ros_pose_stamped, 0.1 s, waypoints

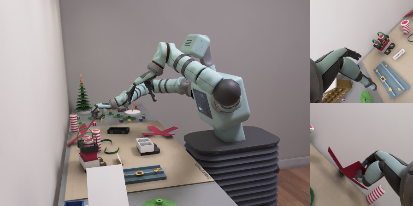R 666 -225 130, 57 6 -82, 82 8 57, 0, tips 15 31 90, 16 41 91, 5 37 58. L 489 274 309, 0 0 -100, -100 0 0, 81, tips 13 10 103, 18 -89 104, 3 -90 105. Base. Camera 696 1439 539, -21 -96 -20, -97 22 -3
right_pose: {position: {x: 0.6659, y: -0.2245, z: 0.1304}, orientation: {x: 0.638, y: 0.709, z: 0.224, w: 0.201}}
right_gripper: {position: 0.0000}
right_thumb: {thumb_x: 0.0150, thumb_y: 0.0308, thumb_z: 0.0902}
right_index: {index_x: 0.0164, index_y: 0.0411, index_z: 0.0909}
right_middle: {middle_x: 0.0050, middle_y: 0.0369, middle_z: 0.0580}
left_pose: {position: {x: 0.4894, y: 0.2738, z: 0.3094}, orientation: {x: 0.708, y: -0.707, z: 0.000, w: 0.001}}
left_gripper: {position: 0.0806}
left_thumb: {thumb_x: 0.0127, thumb_y: 0.0103, thumb_z: 0.1033}
left_index: {index_x: 0.0178, index_y: -0.0890, index_z: 0.1043}
left_middle: {middle_x: 0.0034, middle_y: -0.0895, middle_z: 0.1052}
base: {forward: 0.0000, left: 0.0000, turn_left: 0.000}

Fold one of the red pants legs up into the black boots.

right_pose: {position: {x: 0.6701, y: -0.2235, z: 0.1422}, orientation: {x: 0.638, y: 0.709, z: 0.224, w: 0.201}}
right_thumb: {thumb_x: 0.0160, thumb_y: 0.0422, thumb_z: 0.0840}
right_index: {index_x: 0.0189, index_y: 0.0304, index_z: 0.0830}
right_middle: {middle_x: 0.0049, middle_y: 0.0366, middle_z: 0.0567}
left_pose: {position: {x: 0.4892, y: 0.2744, z: 0.3092}, orientation: {x: 0.708, y: -0.707, z: 0.000, w: 0.001}}
